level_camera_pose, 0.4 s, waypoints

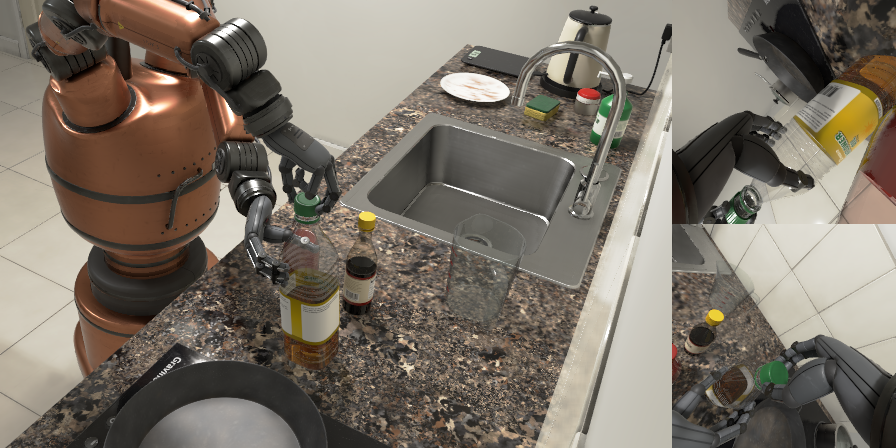R -2 497 749, 0 100 -1, 94 0 -33, 29, tips 16 19 104, 20 61 106, 5 61 105, -8 36 46. L -12 612 756, 85 17 -51, 52 -10 85, 66, tips 12 0 105, 17 -79 106, 3 -79 105, -11 -76 102. Camera 780, 4 58 81, 100 -7 0
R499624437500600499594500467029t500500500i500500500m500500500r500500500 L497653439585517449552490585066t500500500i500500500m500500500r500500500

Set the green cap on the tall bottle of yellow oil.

R499625438500600499598500481014t500523493i499488497m500491497 L497653439585517450552490585051t502473499i499515500m500507500r500505501
